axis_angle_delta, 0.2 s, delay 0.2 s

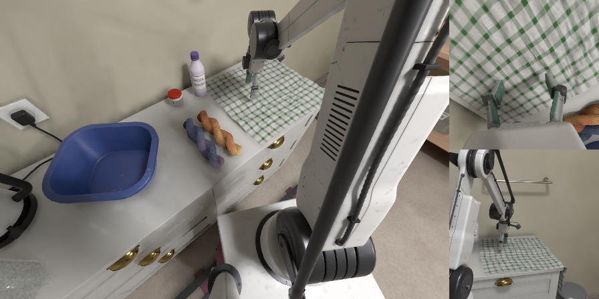R 638 -59 871, -1 1 -100, -100 8 1, 88. Camera 46 186 1386, 51 -11 -86, -21 -98 0

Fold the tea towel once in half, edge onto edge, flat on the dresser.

position: 6.3 -11.2 0.3; rotation: -0.02 0.00 -1.00 28.5; gripper: 6.7
